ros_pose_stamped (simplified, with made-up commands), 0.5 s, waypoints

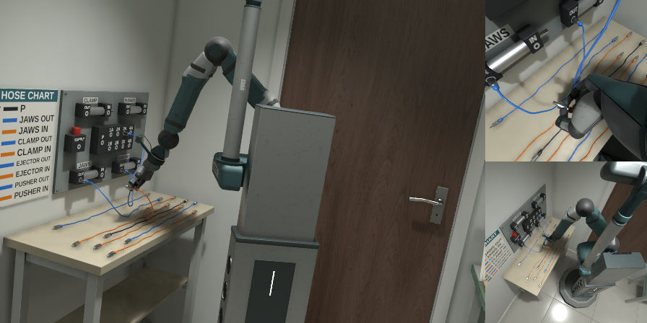R 205 479 131, -44 54 -72, 83 -6 -56, 0, tips 18 34 106, 19 56 108, 5 37 71. Base. Camera -1550 427 602, 97 -19 -18, -17 -97 15
pose: {position: {x: 0.2048, y: 0.4795, z: 0.1306}, orientation: {x: -0.729, y: -0.571, z: 0.005, w: 0.377}}
gripper: {position: 0.0000}
thumb: {thumb_x: 0.0184, thumb_y: 0.0343, thumb_z: 0.1063}
index: {index_x: 0.0190, index_y: 0.0564, index_z: 0.1081}
middle: {middle_x: 0.0053, middle_y: 0.0372, middle_z: 0.0715}
base: {forward: 0.0000, left: 0.0000, turn_left: 0.000}

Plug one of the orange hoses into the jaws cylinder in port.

pose: {position: {x: 0.2845, y: 0.5249, z: 0.1407}, orientation: {x: -0.837, y: -0.391, z: 0.013, w: 0.383}}
thumb: {thumb_x: 0.0194, thumb_y: 0.0488, thumb_z: 0.0983}
index: {index_x: 0.0213, index_y: 0.0427, index_z: 0.0997}
middle: {middle_x: 0.0052, middle_y: 0.0371, middle_z: 0.0715}
